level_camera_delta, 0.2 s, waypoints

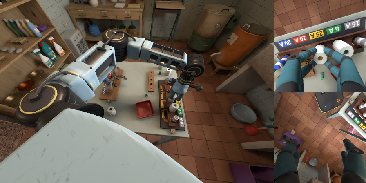R 454 289 20, 0 100 0, -54 0 84, 112, tips 19 -66 131, 19 66 131, -19 66 131, -19 -66 131. L 211 459 270, -1 100 0, -36 0 -93, 16, tips 19 16 130, 19 -16 131, -19 -16 130, -19 17 130. Base. Head 35 57. Camera 543, 0 84 54, 100 0 0

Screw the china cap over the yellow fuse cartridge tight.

R500500500 L500499500500545500485t499493497i500516493m500513495r500486494 B500500500
